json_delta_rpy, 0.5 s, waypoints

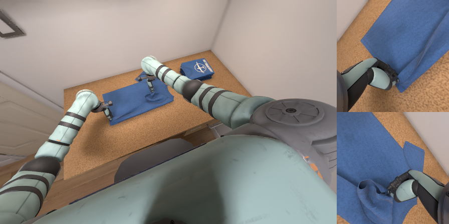R 536 -114 843, -55 -3 -83, 83 4 -55, 0, tips 14 41 101, 19 47 105, 7 45 105. L 448 184 827, -54 -2 -84, -84 -4 54, 0, tips 15 -39 102, 19 -50 106, 6 -44 104. Base. Camera 75 -24 1451, 41 -19 -89, -38 -92 2

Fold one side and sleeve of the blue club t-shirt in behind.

{"right": {"position": {"x": 10.0, "y": -0.7, "z": -15.9}, "rotation": {"roll": -0.4, "pitch": 1.5, "yaw": 0.0}, "thumb": {"thumb_x": 3.2, "thumb_y": 25.1, "thumb_z": -16.6}, "index": {"index_x": -3.0, "index_y": -22.7, "index_z": -12.5}, "middle": {"middle_x": -2.7, "middle_y": -10.5, "middle_z": -6.3}}, "left": {"position": {"x": 2.2, "y": 0.7, "z": -5.0}, "rotation": {"roll": 0.1, "pitch": 2.1, "yaw": 0.1}, "thumb": {"thumb_x": 3.2, "thumb_y": -28.7, "thumb_z": -18.5}, "index": {"index_x": -3.2, "index_y": 25.5, "index_z": -13.5}, "middle": {"middle_x": -2.1, "middle_y": 9.7, "middle_z": -5.6}}, "base": {"forward": 0.0, "left": 0.1, "turn_left": 0.0}}
